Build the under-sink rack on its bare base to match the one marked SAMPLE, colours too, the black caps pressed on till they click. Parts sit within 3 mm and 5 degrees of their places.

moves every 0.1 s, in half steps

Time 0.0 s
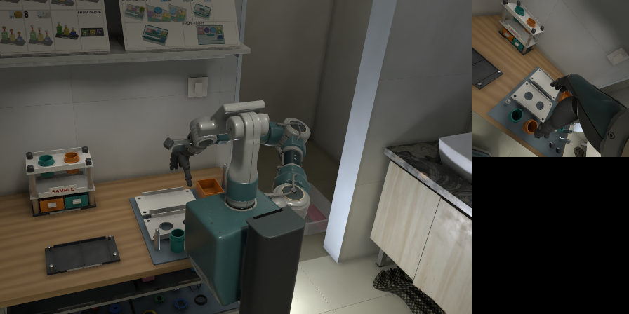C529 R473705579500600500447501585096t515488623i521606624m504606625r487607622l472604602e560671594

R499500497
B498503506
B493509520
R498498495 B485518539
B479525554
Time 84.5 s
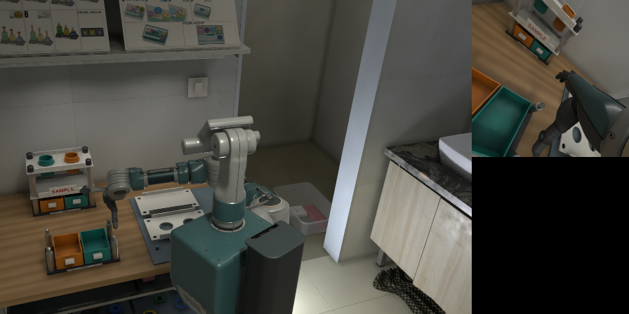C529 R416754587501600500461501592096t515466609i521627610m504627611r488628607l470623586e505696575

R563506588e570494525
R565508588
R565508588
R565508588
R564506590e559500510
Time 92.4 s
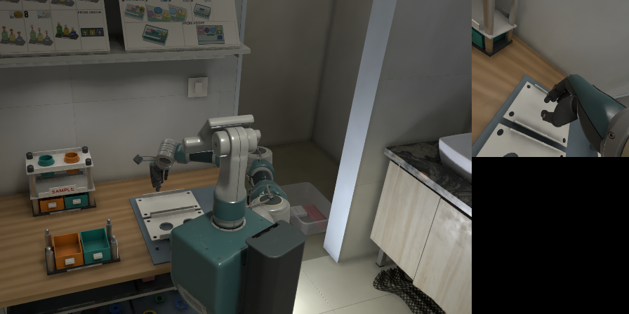C529 R445750632500600500462500592020t516525624i521554626m504566625r488569621l472568609e534691582

Rt499505500i500496500m500496500r500495500l500495500
Rt499505500m500496500r500495500l500495500
Rt500505500m500496500r500495500l500495500
Rt500505500m500496500r500495500l500495500
Rt500505500m500496500r500495500l500495500
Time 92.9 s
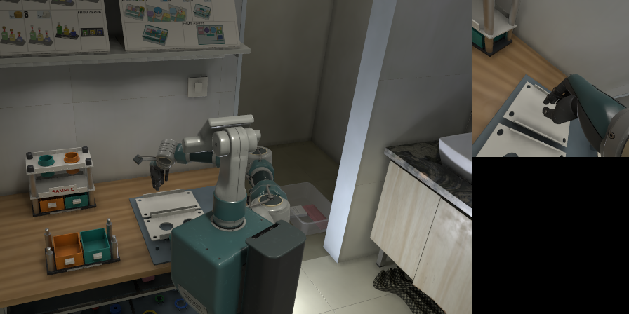C529 R445750632500600500462500592007t515533624i521551626m504560625r488561621l472560609e534691582

Rt500505500m500496500r500495500l500495500
Rt500505500m500495500r500495500l500495500
R501492498t500498500i500512501m500503500r500503500l500506500
R502476505t500491500i500514501m500510500r500509500l500510500
R505470519t500488500i500516500m500513500l501514500
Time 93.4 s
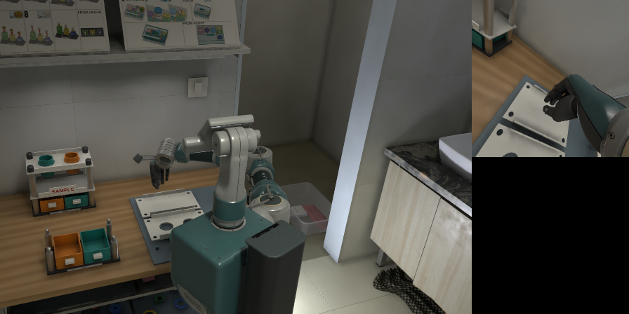C529 R446748633500600500462500592010t515534625i521559626m504560625r488560622l472561609e534691582

R508494543i500509499r500508500l500508500
R512524564l500506500
R514544575
R513546573
R511550557
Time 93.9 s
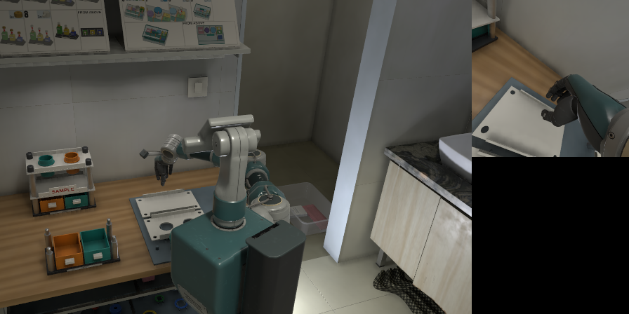C529 R448754649500600499462501592028t515526625i521568625m504569625r488568622l472571609e528694581

R508548538
R506540518
R503528503
R501512498
hold
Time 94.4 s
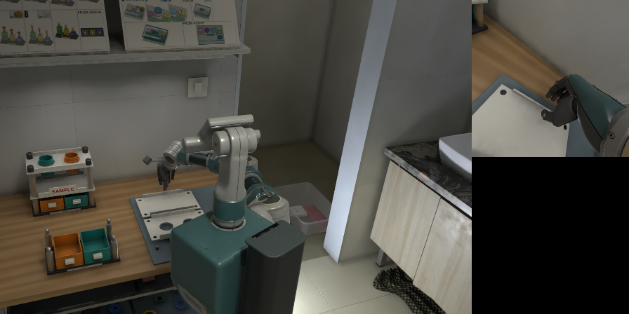C529 R449763655500600500462500592028t515525625i521568625m504569625r488568622l472571609e523699580

hold
hold
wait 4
R502510496
R502522494
R502528494
